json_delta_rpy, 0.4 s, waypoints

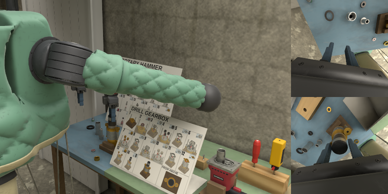R 524 -23 180, -1 0 -100, -63 -78 1, 50. L 556 236 197, 0 0 -100, -51 -86 0, 34. Base. Camera -545 -954 762, 78 53 -32, 57 -82 1

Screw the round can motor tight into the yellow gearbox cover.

{"right": {"position": {"x": 0.0, "y": 1.0, "z": 65.7}, "rotation": {"roll": -0.1, "pitch": 0.0, "yaw": -0.1}}, "left": {"position": {"x": 0.0, "y": 0.1, "z": 0.1}}}
